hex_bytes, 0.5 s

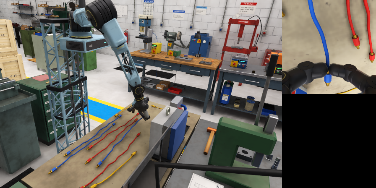R 52 676 1151, 20 93 30, -54 -14 83, 0, tips 0 -14 158, 30 98 175, 0 9 161, -30 97 175. Base. Camera 746, 2 40 92, 100 -5 0

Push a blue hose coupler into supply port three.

6698908788877ADB86FFF8008008008007E5809800800800800800800800800800
